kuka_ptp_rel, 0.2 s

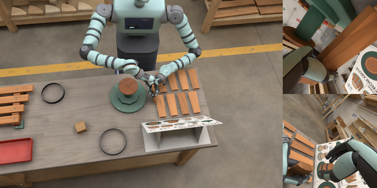R joints 87 38 -59 90 102 -56 9, 544 68 1048, 14 24 -96, 29 92 27, 29, tips 13 19 104, 18 61 105, 4 60 105. L joints 32 40 -42 113 -25 -27 -10, 562 86 946, 100 5 6, -5 100 0, 0, tips 12 -31 104, 18 -42 105, 4 -40 104. Torso joints 226. Base. Camera 1271 -78 2381, -45 5 -89, 3 100 4

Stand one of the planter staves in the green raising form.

R: PTP_REL {A1 -2.07, A2 -1.66, A3 2.95, A4 -3.97, A5 9.09, A6 -3.50, A7 -13.60}
